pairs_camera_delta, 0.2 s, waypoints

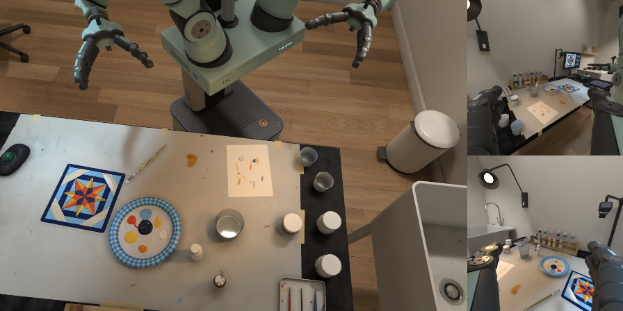R -323 -231 817, 38 85 -35, -92 33 -20, 152, tips 0 -92 177, 15 90 178, -15 90 178. L 306 -343 905, -67 67 -32, -74 -65 18, 152, tips 0 92 177, 15 -91 178, -15 -91 178. Camera 1693, 6 -47 -88

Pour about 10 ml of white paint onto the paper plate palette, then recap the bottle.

noop
